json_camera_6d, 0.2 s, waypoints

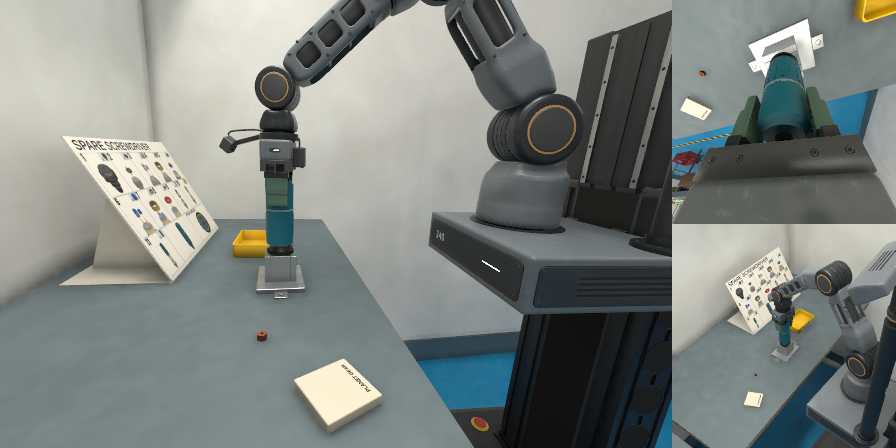R -108 -52 582, -3 97 23, -3 -23 97, 51. Base. Camera 259, 4 -97 -23
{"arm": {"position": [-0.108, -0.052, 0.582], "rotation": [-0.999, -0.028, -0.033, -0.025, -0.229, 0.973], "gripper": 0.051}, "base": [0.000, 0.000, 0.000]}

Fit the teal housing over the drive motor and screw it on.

{"arm": {"position": [-0.108, -0.047, 0.583], "rotation": [-0.999, -0.030, -0.033, -0.025, -0.229, 0.973], "gripper": 0.041}, "base": [0.000, 0.000, 0.000]}
